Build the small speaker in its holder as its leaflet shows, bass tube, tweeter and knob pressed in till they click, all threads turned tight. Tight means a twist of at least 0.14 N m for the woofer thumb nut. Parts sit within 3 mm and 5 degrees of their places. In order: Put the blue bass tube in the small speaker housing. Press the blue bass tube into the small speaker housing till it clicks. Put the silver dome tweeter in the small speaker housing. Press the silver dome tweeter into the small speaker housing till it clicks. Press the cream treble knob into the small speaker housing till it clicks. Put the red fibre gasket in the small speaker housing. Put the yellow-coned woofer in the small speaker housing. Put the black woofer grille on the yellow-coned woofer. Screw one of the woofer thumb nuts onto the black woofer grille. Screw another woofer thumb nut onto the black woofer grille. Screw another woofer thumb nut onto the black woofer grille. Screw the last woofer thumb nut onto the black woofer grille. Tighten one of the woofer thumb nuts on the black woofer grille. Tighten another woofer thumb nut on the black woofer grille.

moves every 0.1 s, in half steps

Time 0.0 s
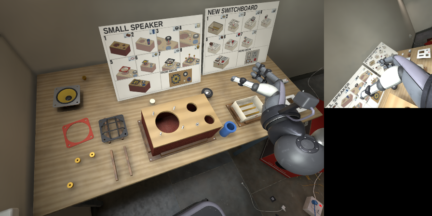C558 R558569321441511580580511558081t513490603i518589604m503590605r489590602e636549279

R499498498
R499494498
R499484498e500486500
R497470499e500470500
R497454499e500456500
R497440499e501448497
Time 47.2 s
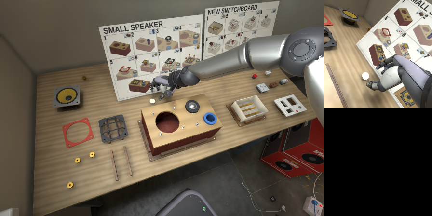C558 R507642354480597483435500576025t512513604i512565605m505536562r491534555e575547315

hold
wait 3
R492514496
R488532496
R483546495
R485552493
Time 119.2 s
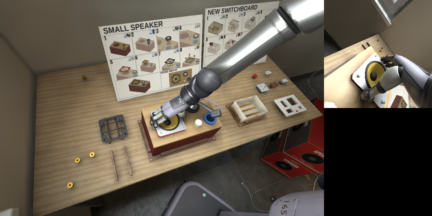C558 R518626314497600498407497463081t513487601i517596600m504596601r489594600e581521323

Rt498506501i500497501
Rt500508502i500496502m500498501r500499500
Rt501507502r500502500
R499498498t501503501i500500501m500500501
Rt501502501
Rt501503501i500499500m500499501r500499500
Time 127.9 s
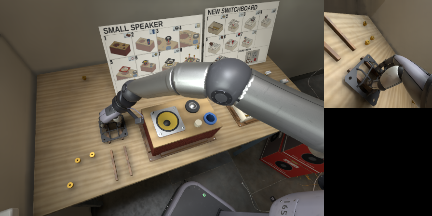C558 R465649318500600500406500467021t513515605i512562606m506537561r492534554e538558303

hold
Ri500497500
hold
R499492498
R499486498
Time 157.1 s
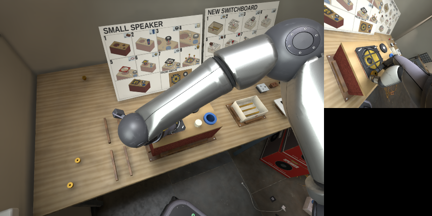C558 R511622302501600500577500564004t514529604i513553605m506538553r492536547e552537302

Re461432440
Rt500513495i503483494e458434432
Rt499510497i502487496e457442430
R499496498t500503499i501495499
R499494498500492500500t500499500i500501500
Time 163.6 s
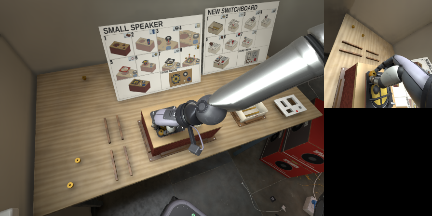C558 R511621303499600500408500539005t513527604i513551605m505538553r492536547e577518295

R497498492502624499500
R497500492502628499500
R497500492501624497500
R497500492501590497500
hold
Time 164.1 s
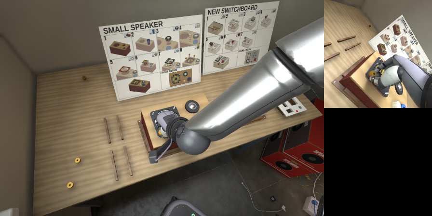C558 R511621303500600500468500595005t513527604i513551605m505538553r492536547e559514288

hold
hold
R494498496
hold
hold
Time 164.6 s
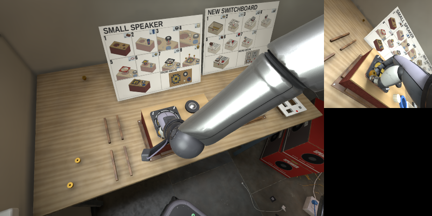C558 R512621303501600500476500597005t514527604i513552605m505538553r492536547e557514287

R492498496501540502500e477508496
R493498498501582502500
R492498496500614500500
R492500496500624500500
R492500496500628500500
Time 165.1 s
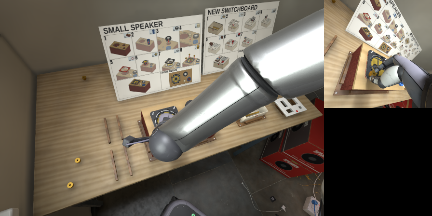C558 R512621303500600500529500596005t513527604i513551605m505538553r492536547e549517285

R495500498500624500500
R495498498499590498500
hold
hold
R496498499
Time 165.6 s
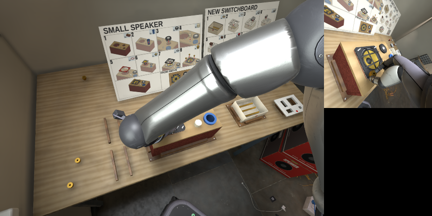C558 R511621302501600500576499565005t513527604i513551605m505538553r492536547e544523286

R496498499501502502500
hold
hold
hold
R494500502500454500500t502508498i501493498
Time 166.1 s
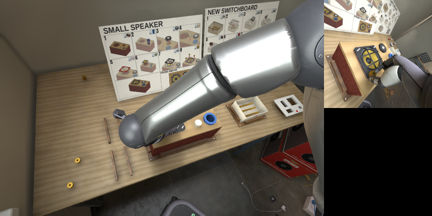C558 R511621302501600500577499564005t514527604i513551605m505538553r492536547e544523287

R494500502500408500500t499500500i500499500
R496498501500374500500t500499500i500501500
R496498499500360500500t500498500i500502500
R499498496500356500500
R501500496500356500500
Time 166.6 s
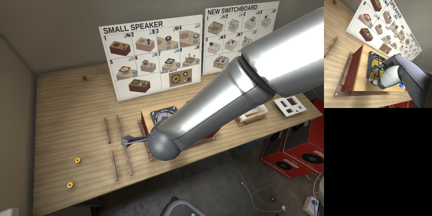C558 R511621303500600501509499600010t513523604i513553605m505538553r492536547e552516286

R502500495500356500500
R500500494500356500500t500501499
R500498494500356500500e611512542
R501498496500356500500
R501500497500356500500
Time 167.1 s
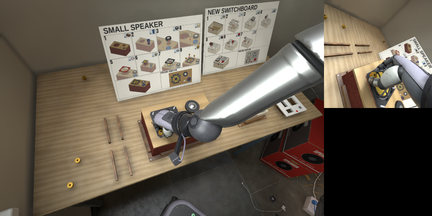C558 R510621303499600500420500560010t514523604i513554605m505538553r492536547e572516293

R501500497502356499500t500501500
R502500499502358499500
R503500501502358499500e530554540
R503500503502358499500t499502500
R501500504500356500500
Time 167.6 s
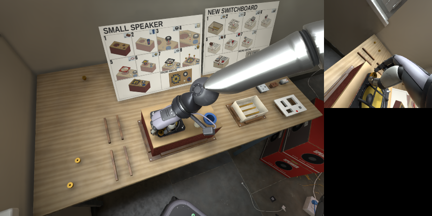C558 R510621302500600500407500465010t514523604i513554605m505538553r492536547e582525301

R501498502500356500500e453556534
R499498503500358500500
R498498501500358500500
R499498498500358500500
R499498496497358499500t500499500
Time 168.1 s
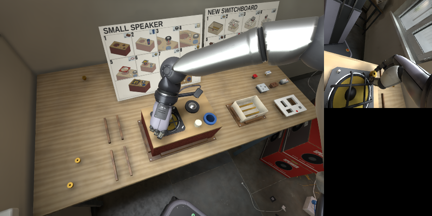C558 R511621303499600501481501402009t513525604i513554605m505538553r492536547e569535305

R501498496497366499500
R499498496497404499500
R499498496499446498500
hold
hold
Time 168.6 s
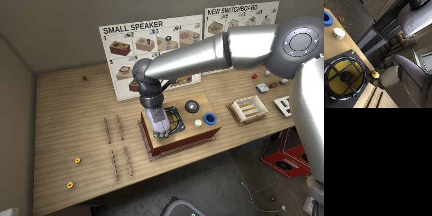C558 R510621302500600499543499409010t513524604i513554605m505538553r492536547e556538304

hold
hold
Rm500499509r500498508
Rt500504500i501495499r500498507
Rt501510498i502490497m500500504r500499504
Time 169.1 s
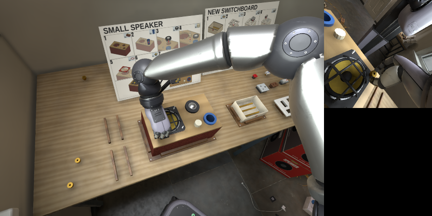C558 R510621302500600499543499410007t513525604i513553605m505536561r492534554e556538303

Rt501515496i502485495m500500498r500500498
Ri502486495
Rt501514495i502485495m500500497
R501498497500524500500r500500498
R501500497501568502500m500500497r500500498
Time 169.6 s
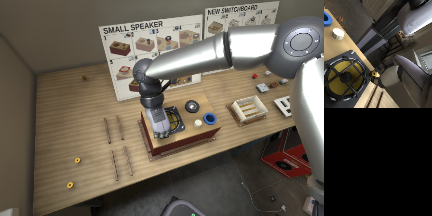C558 R510621302500600499537499407005t512527604i514552605m505537556r492534550e556538304

R502500499501608502500r500500498
R502498499500630500500e591478509
R502498499500640500500t504513496m500501498r500501498
R501498497498644501500
R501498497498644501500
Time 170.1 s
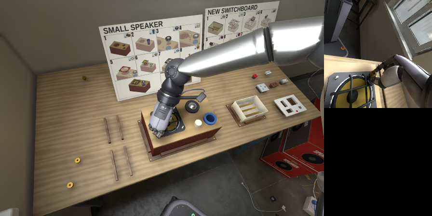C558 R510621303500600501449500414005t511527603i514551605m506538553r492535548e573533305

R501498497498644501500
R503498497498644501500t505514495r500501499
R502498495498644501500
R502498495500644500500
R502498495500644500500e465442457
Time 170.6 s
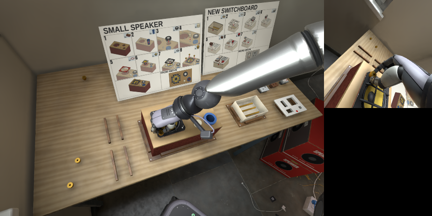C558 R510621303500600500400500497006t511526604i514550604m506538553r492536547e582523299

R502498495500644500500t506516495i501489496
R502498495502644499500
R502500495501644497500
R502500495501644497500e385476448
R500500494502644499500
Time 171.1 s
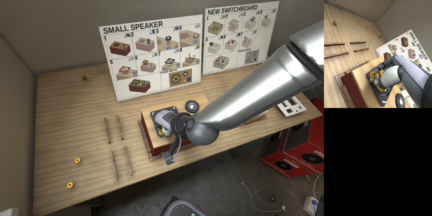C558 R511621303500600500445500584006t511526604i513550605m506538553r492536547e566514290

R500498494502644499500t507516495
R498498494502644499500
R497500492502642499500
R495500493499642498500
R493500494499642498500
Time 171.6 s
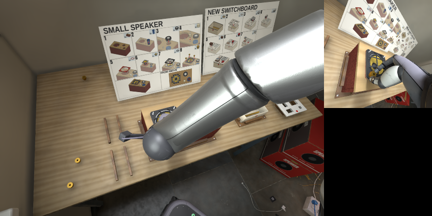C558 R511621303500600501542499591006t512526604i513550605m506538553r492536547e547517283

R493500494497620499500
R494500496500576500500
R495500498500536500500
hold
R496498499500504500500
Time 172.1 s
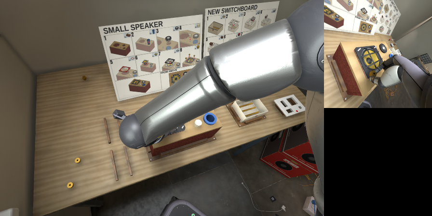C558 R511621302501600500576499565005t513527604i513551605m506538553r492536547e542522284

hold
hold
R499500498
hold
hold
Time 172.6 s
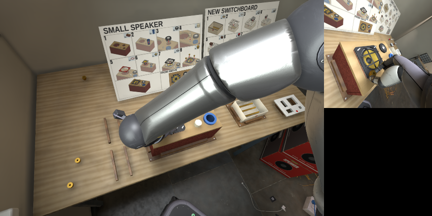C558 R511621302501600500576499565005t514527604i513551605m506538553r492536547e542522284

hold
R499500498
hold
hold
hold
R498498501500492500500t502513495
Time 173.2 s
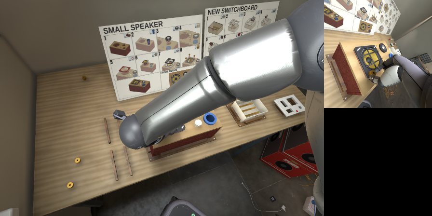C558 R511621302501600500576500565005t515527604i513551605m506538553r492536547e542522284

R496498501500456500500t501506498i501494498
R495498504500412500500t500499500i500501500
R495498504500380500500t500499500i500501500
R496498501500364500500t500498500i500502500
R499500498500358500500
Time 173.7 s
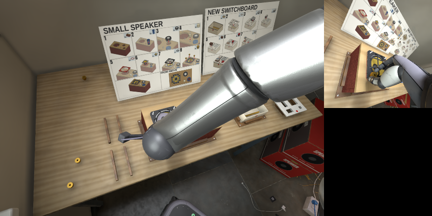C558 R511621303500600501519499598009t514524604i513554605m506538553r492536547e548517283

R501500496500358500500
R502500495500358500500
R502500493500358500500
R502500495500356500500e617514553
R502500495500356500500
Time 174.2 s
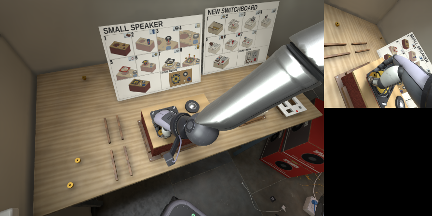C558 R510621303500600500427500568010t515523604i513555605m506538553r492536547e565514289

R503500497500356500500
R502500499502358499500
R502500499502358499500
R503500501502358499500e543564548
R503500503500358500500
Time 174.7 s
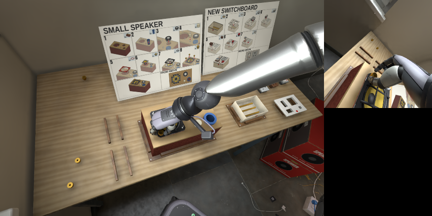C558 R510621302500600501404500474010t515523604i513555605m506538553r492536547e582523299

R501500504500358500500
R501500504500358500500e456562537
R499498504500358500500
R498498501498358501500
R499498498497358499500i500501500m500499502r500499502
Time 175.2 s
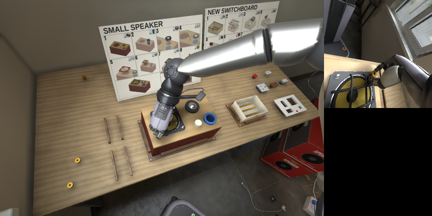C558 R511621303499600501472500404010t514524604i513555605m506538553r492536547e574535306

R499498496497358499500t499499500m500500505r500499504
R501498496499366498500i500501500m500500505r500499504
R499498496497404499500i500501500m500498504r500499505
Rt499499500m500499503r500499505
R501498497500480500500m500499503
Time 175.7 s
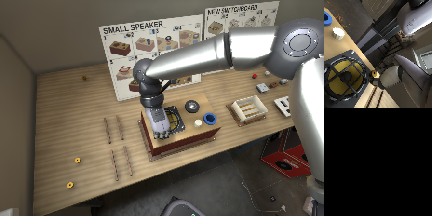C558 R510621303500600499541499409011t513523604i513556605m506536559r492534554e557539305

Rm500501503
Rm500500502r500500501
Rm500501501
R499498496t500503500i500496500
hold
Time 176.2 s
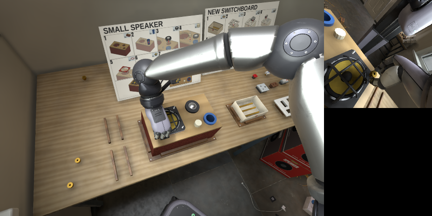C558 R510621302500600499543500410009t513524604i513555605m506536562r492534555e557539304

Ri500496500
Rt499500500
Rt500506499i501493498m500500499r500500499
Rt501512496i502487495m500500497r500500497
Rt501515495i502485494
Rt501515495i502485494m500500497
R499498498500524500500m500500497r500500498
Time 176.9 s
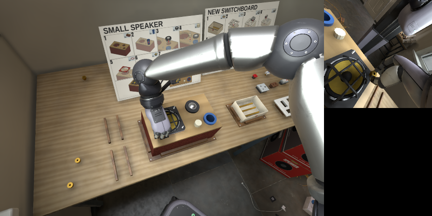C558 R510621302500600499542500409005t513527604i513551605m506537558r492534552e557539304

R500498500500566500500r500500498
R502498499500606500500m500500497r500500498
R502498499500630500500
R499498498500640500500m500500498r500500498e601472501
R499498498500644500500i503485495m500500498
